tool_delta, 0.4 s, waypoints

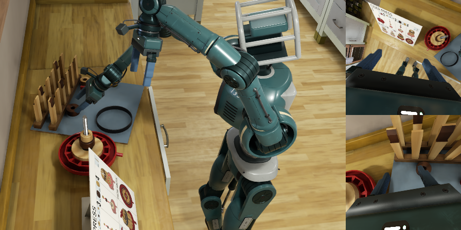R -309 1194 1367, -69 72 -10, -14 0 99, 75. L -41 766 1018, -13 94 -32, -36 26 90, 110. Base. Camera 2239, 5 67 74, 100 -7 0

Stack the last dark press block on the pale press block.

R493573551490502510500 L500500500
